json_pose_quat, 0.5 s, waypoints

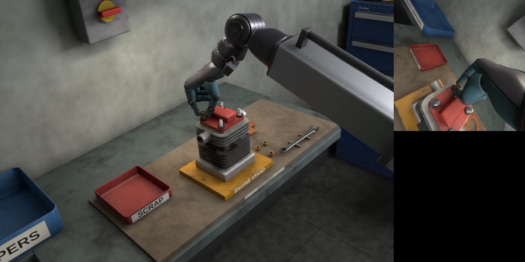R 774 260 199, 0 -1 -100, 76 65 -1, 0, tips 16 38 121, 16 62 122, 7 34 82, -8 30 75, -17 31 65. Base. Camera 30 644 658, 77 -37 -52, -49 -86 -11
{"arm": {"position": [0.774, 0.260, 0.199], "rotation": [0.002, 0.416, 0.909, -0.004], "gripper": 0.000, "thumb": [0.016, 0.038, 0.121], "index": [0.016, 0.062, 0.122], "middle": [0.007, 0.034, 0.082], "ring": [-0.008, 0.030, 0.075], "little": [-0.017, 0.031, 0.065]}, "base": [0.000, 0.000, 0.000]}

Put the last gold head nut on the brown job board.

{"arm": {"position": [0.775, 0.260, 0.218], "rotation": [0.002, 0.339, 0.941, -0.003], "thumb": [0.017, 0.050, 0.117], "index": [0.018, 0.051, 0.119], "middle": [0.007, 0.032, 0.075], "ring": [-0.008, 0.028, 0.067], "little": [-0.016, 0.030, 0.058]}}
